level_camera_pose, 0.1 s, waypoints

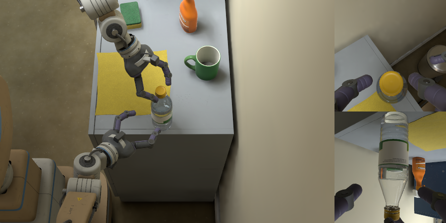R -79 1161 527, 55 41 73, -79 0 61, 72, tips 0 -45 146, 0 44 147. L -30 1103 601, 49 81 -32, -55 0 -83, 46, tips 0 32 146, 0 -31 146. Camera 1321, -1 90 44, 100 1 0
R480790382555541573421500561072t500500500i500500500 L492776400549581468445500417046t500500500i500500500

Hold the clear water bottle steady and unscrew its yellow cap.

R480791382555541573421499561072i500501500 L492776400549581468446500416046t500501500
